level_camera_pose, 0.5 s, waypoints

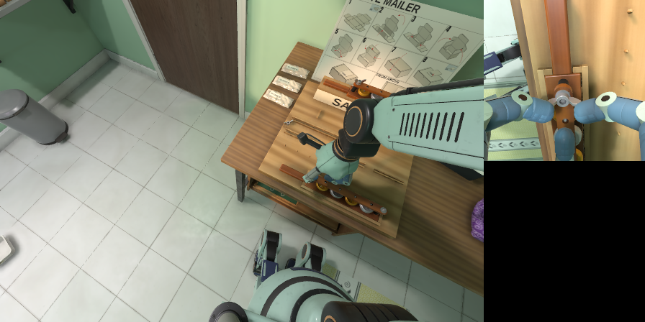R 218 519 190, 0 100 0, 90 0 44, 21, tips 0 -19 132, 16 9 132, -16 10 132. Base. Camera 615, 0 91 41, 100 0 0
R555630298500600500590500544021t500500500i500500500m500500500 B500500500

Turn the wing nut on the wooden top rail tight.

R555630298500600499508501600021t500499500
